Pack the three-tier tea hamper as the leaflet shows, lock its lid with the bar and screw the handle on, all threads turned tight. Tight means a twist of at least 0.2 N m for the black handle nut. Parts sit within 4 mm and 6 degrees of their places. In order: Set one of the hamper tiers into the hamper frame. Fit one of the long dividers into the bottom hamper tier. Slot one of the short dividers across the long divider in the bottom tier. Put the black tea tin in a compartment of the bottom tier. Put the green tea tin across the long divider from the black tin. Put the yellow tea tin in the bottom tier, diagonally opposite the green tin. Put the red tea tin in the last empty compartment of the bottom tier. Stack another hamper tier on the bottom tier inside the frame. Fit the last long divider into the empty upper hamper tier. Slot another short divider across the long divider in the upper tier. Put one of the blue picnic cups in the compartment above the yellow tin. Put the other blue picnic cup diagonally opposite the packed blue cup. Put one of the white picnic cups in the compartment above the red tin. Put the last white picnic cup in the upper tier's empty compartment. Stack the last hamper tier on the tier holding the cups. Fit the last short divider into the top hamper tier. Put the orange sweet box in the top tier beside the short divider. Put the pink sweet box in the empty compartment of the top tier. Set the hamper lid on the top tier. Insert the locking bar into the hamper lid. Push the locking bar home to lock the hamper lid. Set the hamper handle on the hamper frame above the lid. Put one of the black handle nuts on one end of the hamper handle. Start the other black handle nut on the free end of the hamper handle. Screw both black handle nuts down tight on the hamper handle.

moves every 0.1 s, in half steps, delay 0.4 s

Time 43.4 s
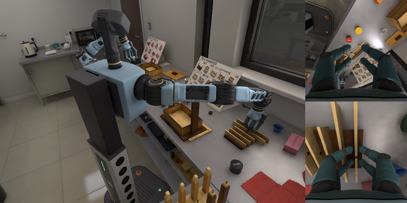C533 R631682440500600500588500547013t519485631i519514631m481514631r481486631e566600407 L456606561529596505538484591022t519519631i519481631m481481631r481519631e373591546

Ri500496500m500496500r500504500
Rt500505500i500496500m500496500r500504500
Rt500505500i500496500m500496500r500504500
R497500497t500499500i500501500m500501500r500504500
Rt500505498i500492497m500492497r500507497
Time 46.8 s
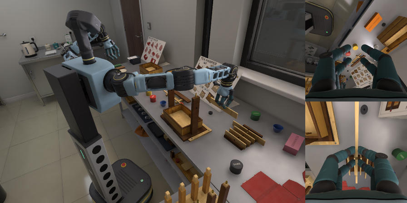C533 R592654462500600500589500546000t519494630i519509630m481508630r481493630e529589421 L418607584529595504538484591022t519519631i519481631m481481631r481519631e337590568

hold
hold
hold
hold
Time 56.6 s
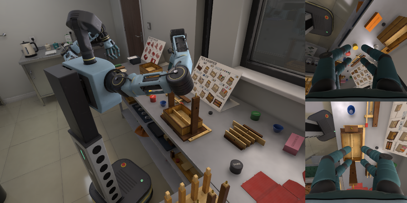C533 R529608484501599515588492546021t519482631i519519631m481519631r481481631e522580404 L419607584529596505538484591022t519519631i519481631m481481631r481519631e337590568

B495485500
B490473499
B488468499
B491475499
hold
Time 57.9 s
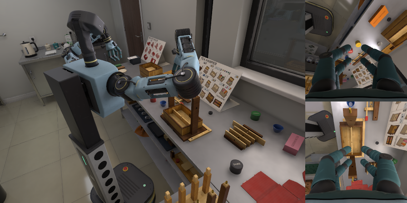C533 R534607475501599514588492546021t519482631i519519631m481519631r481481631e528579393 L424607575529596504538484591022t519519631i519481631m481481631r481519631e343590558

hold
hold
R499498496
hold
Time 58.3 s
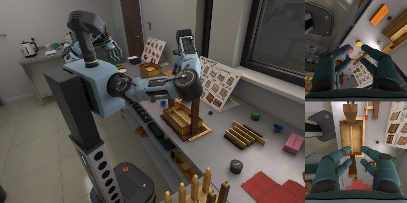C533 R536608472501599515589492546021t519482631i519519631m481519631r481481631e528580393 L425606572529596505538484591022t519519631i519481631m481481631r481519631e343590558

R500500498t500504500i500496500m500496500r500504500
R520514493t500505498i500492497m500492497r500508497
R549530485498500500500t500502500i500497500m500497500r500503500
R588554476496500501500t500506498i500490496m500490496r500510496
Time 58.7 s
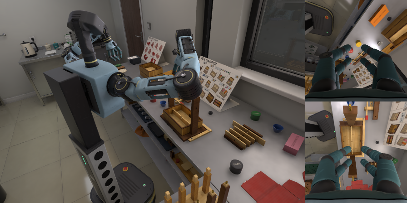C533 R535608473501599515589492546021t519482631i519519631m481519631r481481631e528580393 L425606573529596505538484591022t519519631i519481631m481481631r481519631e343590558

R619572467494500501500t500500501i500501501m500501501r500499501
R639584462494500501500t500504499i500493498m500493498r500507498
R648590458492500498500t500498501i500504502m500504502r500496502
R649594454492500498500
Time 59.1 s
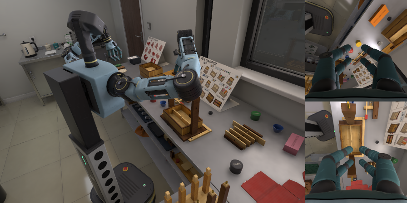C533 R538609472501599515589492546012t519486630i519514630m481514630r481486630e528580392 L425607573529596505538484591022t519519631i519481631m481481631r481519631e343590558

R646596449493500496500
R636602438493498496500e509510521
R626606423493500496500
R607612407493500496500
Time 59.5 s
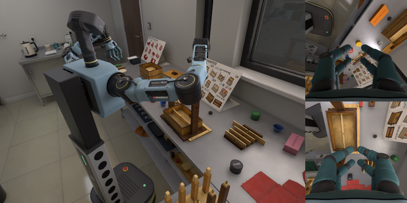C533 R557621467499599511589495546006t519488630i519510630m481510630r481490630e529584392 L425606573529596505538484591022t519519631i519481631m481481631r481519631e343590558

R588614392493500496500
R574618382493500496500
R565618376493500496500
R559618376492500498500
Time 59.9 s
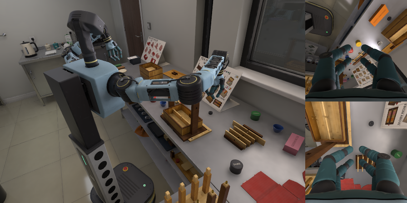C533 R579636458499600507588497547012t519486631i519514631m481514631r481486631e530586395 L425606573529596505538484591022t519519631i519481631m481481631r481519631e343590558

R556616380
R544602404494500499500
R531586429
R516556461
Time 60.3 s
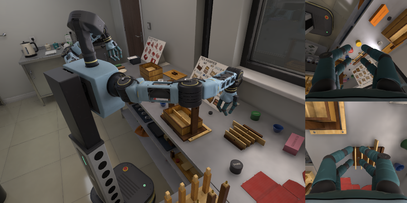C533 R592654442499600504588499547013t519486631i519515631m481514631r481486631e530591395 L425606573529596505538484591022t519519631i519481631m481481631r481519631e343590557

R507530479
hold
hold
R498500500
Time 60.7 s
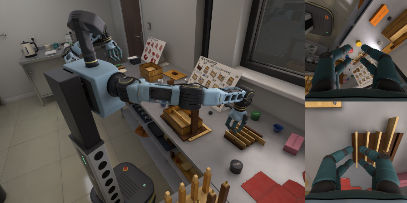C533 R599671426499600501588501547013t519486631i519515631m481514631r481486631e531596397 L425606572529596505538484591022t519519631i519481631m481481631r481519631e343590558

hold
hold
hold
hold
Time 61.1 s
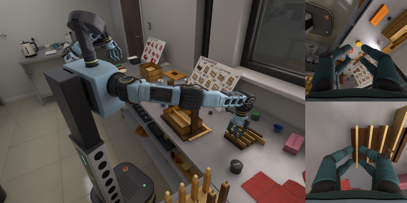C533 R600675423500600500588500547013t519486631i519515631m481514631r481486631e532597398 L425606573529596505538484591022t519519631i519481631m481481631r481519631e343590558

R496498501
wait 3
R500506500
R502516500
R502526500
R500530498
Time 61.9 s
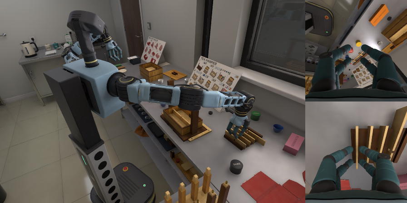C533 R600675423500600500588500547013t519486631i519515631m481514631r481486631e531597398 L425606573529596505538484591022t519519631i519481631m481481631r481519631e343590558

R500530498
R499526498
R498518500
Re502500509
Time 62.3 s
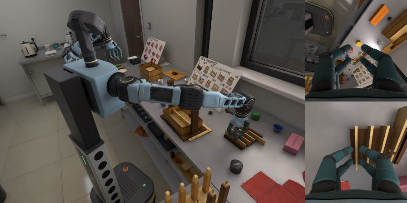C533 R601678423500600500588500547013t519486631i519515631m481514631r481486631e532598399 L425606573529596505538484591022t519519631i519481631m481481631r481519631e343590558

hold
hold
hold
hold
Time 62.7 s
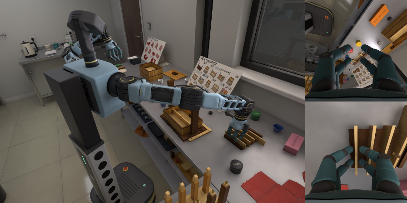C533 R601682423500600500588500547013t519486631i519515631m481514631r481486631e532600401 L425606573529596505538484591022t519519631i519481631m481481631r481519631e343590558

Rt500504500i500495500m500495500r500505500
R498500500
Rt500504500i500495500m500495500r500505500
Rt500505500i500495500m500495500r500505500
Ri500495500m500495500r500505500
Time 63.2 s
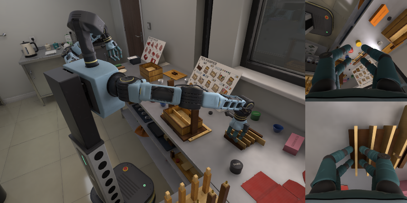C533 R601682423500600500588500547013t519486631i519515631m481514631r481486631e533600402 L425606573529596505538484591022t519519631i519481631m481481631r481519631e343590558

Rt500504498i500492496m500492496r500508496
Rt500514492i500476486m500476486r500523486
R498496500t500523485i500464473m500464473r500536473
R498472500t500526483i500462470m500462470r500538470
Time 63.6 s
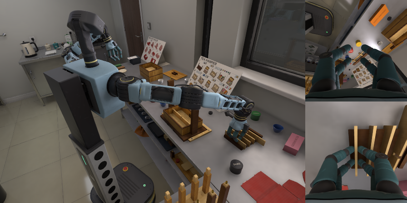C533 R601682423500600500588500547003t519490631i519510632m481510632r481490632e533600402 L425606573529596505538484591022t519519631i519481631m481481631r481519631e343590558

R496442501500496498500t500525484i500463471
R490402516500488500500
R479378534500476500500
R460384571500452500500t500524485
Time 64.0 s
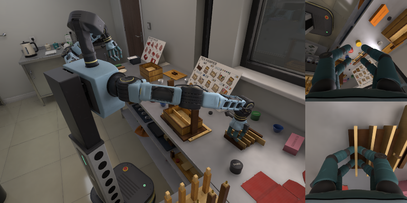C533 R601682423500600500588500547000t519492630i519508631m481508631r481492631e533600402 L425606573529596505538484591022t519519631i519481631m481481631r481519631e343590558

R444408604500428500500e496468493
R427444631498408500500e505476514
R416470644498398500500e511482530
R398488640498390501500e508488527
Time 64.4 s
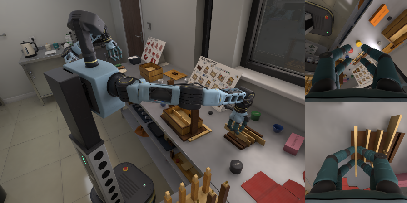C533 R599666428500600500583499556000t519492630i519508630m481508631r481492630e531594396 L425606572529596505538484591022t519519631i519481631m481481631r481519631e343590558

R380496629500384502500e505490520
R360498604500382502500
R342500581501384502500
R330500558501386502500
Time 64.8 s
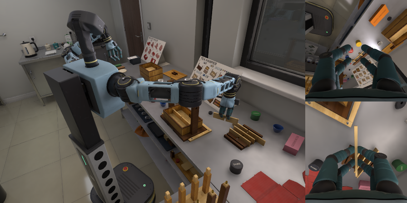C533 R589660446501600500552500586000t519492630i519508630m481508631r481492630e531591396 L425607573529596505538484591022t519519631i519481631m481481631r481519631e343590558

R325500544501390504500
R325502536499392504500
R333506534499398504500
R362516526499416504500e504498509
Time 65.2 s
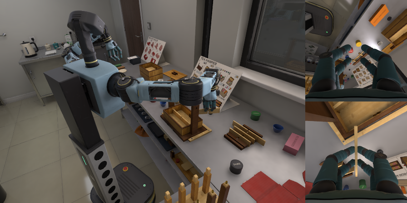C533 R569659462502600499493501600000t519492630i519508630m481508631r481492630e531590397 L425606573529596505538484591022t519519631i519481631m481481631r481519631e343591558

R401522517500438502500e505494514
R440520508501464502500e503494511
Re502496509
hold
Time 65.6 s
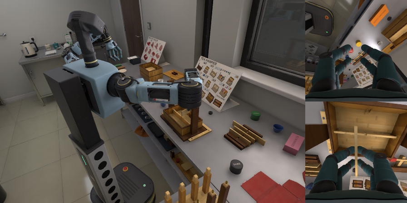C533 R543660469502600500441501581000t519492630i519508630m481508631r481492630e530591394 L425606573529596505538484591022t519519631i519481631m481481631r481519631e343591558

R494502499500498502500
hold
hold
R498512500
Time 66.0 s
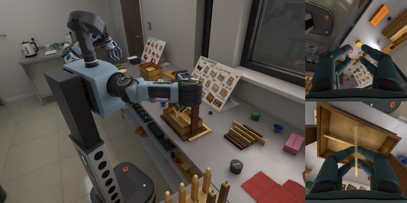C533 R534663471501600500426501567000t519492630i519508630m481508631r481492630e531590396 L425607573529596505538484591022t519519631i519481631m481481631r481519631e343591558

R498524500500504500500
R499526498500516500500
R499520498502532500500
R497512497502544500500
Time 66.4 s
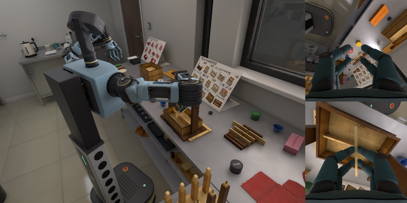C533 R533663471500600500425500566000t519492630i519508630m481508631r481492630e531590396 L425606573529596505538484591022t519519631i519481631m481481631r481519631e343591558

R497508497502548500500
R497508497500546500500
R499512498500538500500
R499516498500526500500
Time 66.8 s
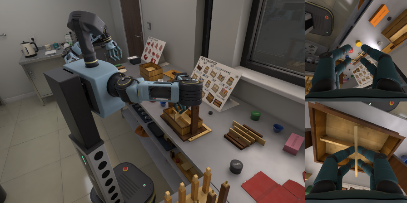C533 R533667471500600500432500573000t519492630i519508630m481508631r481492630e531591397 L425606573529596505538484591022t519519631i519481631m481481631r481519631e343591558

R499518498
R498514500
hold
hold
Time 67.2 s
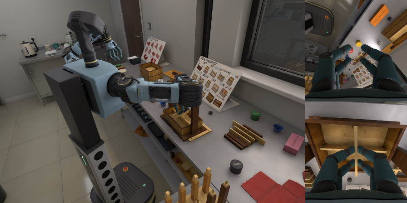C533 R533668471500600500451500587000t519492630i519508630m481508631r481492630e531592397 L425606573529596505538484591022t519519631i519481631m481481631r481519631e343591558

hold
R499500498
hold
hold
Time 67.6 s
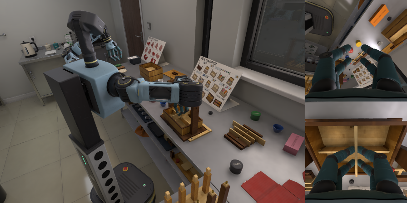C533 R533670471500600500454500589000t519492630i519508630m481508631r481492630e531592398 L425606573529596505538484591022t519519631i519481631m481481631r481519631e343591558

hold
hold
R501500496
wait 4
R498498501484500490500
R495498503469500482500
